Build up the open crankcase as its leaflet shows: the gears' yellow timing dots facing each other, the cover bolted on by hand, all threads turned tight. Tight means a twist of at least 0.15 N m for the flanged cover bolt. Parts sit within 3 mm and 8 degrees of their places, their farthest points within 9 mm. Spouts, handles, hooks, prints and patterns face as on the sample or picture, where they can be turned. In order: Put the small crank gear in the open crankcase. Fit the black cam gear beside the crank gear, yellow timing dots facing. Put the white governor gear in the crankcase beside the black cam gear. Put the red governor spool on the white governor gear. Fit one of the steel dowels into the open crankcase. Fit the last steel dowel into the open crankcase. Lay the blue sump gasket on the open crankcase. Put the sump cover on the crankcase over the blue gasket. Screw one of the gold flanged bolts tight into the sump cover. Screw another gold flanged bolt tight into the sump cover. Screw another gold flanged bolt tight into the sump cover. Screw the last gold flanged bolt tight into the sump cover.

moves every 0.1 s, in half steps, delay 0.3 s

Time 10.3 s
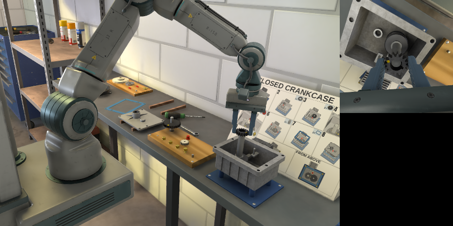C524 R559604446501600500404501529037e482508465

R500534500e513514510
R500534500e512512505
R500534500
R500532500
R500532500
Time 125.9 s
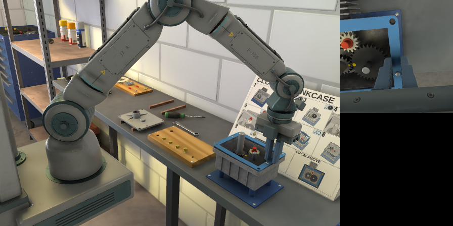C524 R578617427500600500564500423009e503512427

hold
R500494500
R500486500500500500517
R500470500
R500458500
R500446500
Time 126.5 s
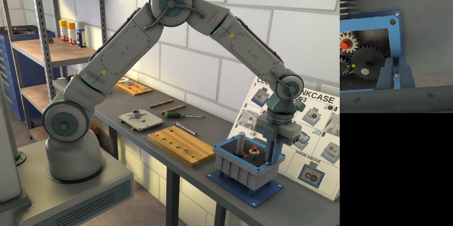C524 R578616427500600500564500423015e502511427

R500442500
R500454500
R500470500
R500486500
hold
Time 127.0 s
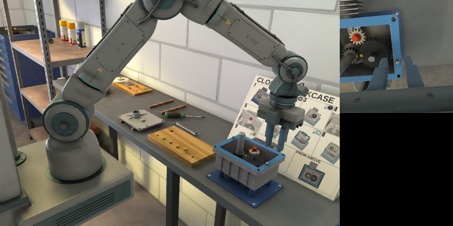C524 R578603427501600500564500423026e498507427

hold
hold
R495492507500500500529
R486484514500498500500
R468482534500496500500
R452486555500494500500
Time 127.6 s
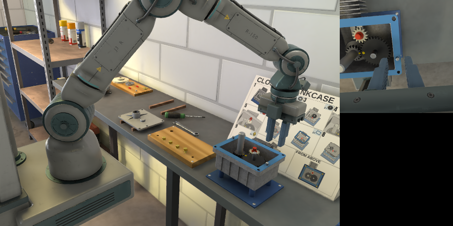C524 R577601427500600500564500423026e497506427

R438494572500494500500
R430500579500494500500
R429506580500494500500
R429508580500494500500
R427512581501494502500
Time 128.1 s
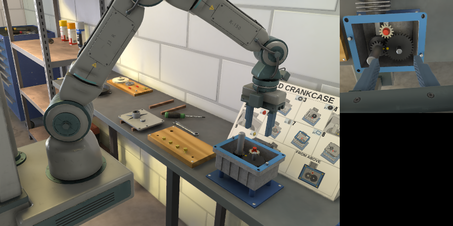C524 R564598442501600500568500426055e486500431

R429512580501492502500
R430514579500492500500
R429516580498494501500
R429516580500494500500
R430518579500492500500
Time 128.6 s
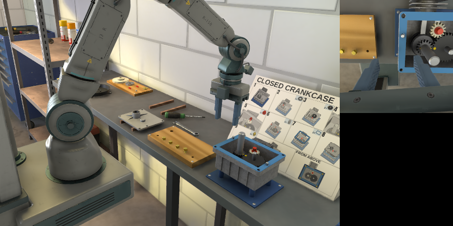C524 R545602463501600500572500431055e476495437

R430518579501492502500
R430518579501494502500
R429518580500494500500
R429518580500494500500
R431520580500492500500
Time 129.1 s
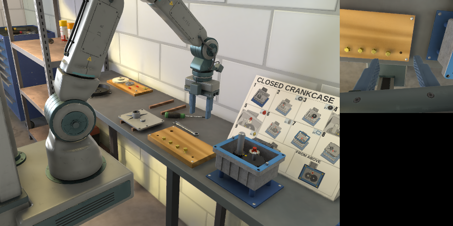C524 R526606485500600500576500435055e470494443

R430522579501492502500
R430522579501494502500
R430522579500494500500
R432522577500492500500
R430524579500492500500
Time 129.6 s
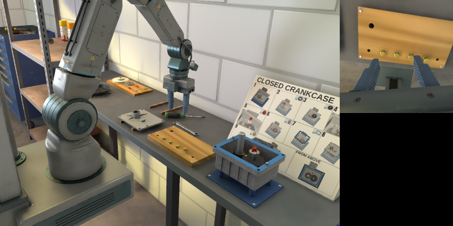C524 R507612506500600500580500440055e467496452

R431524580500494500500
R430524579501494502500
R432526577501494502500
R432526577502492499500
R430528579502492499500
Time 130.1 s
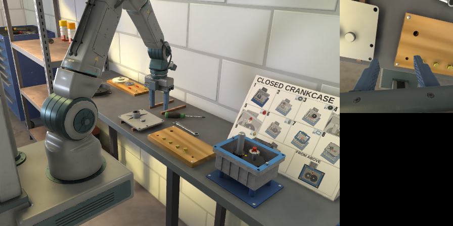C524 R489618527500600500584500445055e465500465

R432528577501494502500
R439528571501494502500
R447528562500494500500
R460524543
R476518525
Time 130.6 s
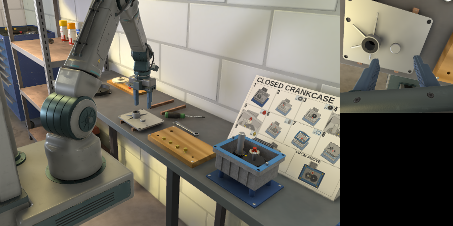C524 R471626547500600500587500451055e460509481

R490508510
hold
hold
R502500499500498500500
hold
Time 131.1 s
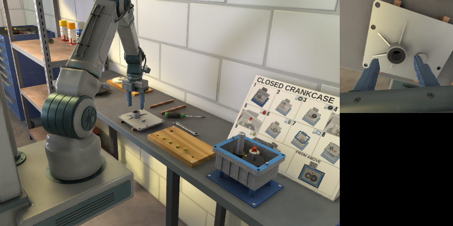C524 R465630553500600500588500452055e458513486

hold
R500510500
R500522500
R501532502
R501532502501500502500
R500528500
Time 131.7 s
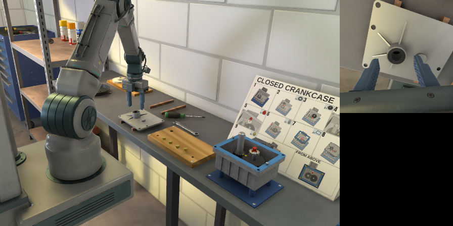C524 R465631553500600500588500453055e458515487

R502522499
R500514500
hold
hold
hold
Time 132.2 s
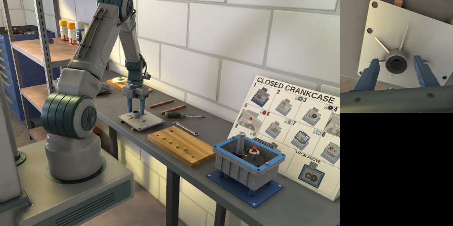C524 R465638553499600500588501453055e460518490

R502500499500500500465
hold
hold
hold
hold
hold
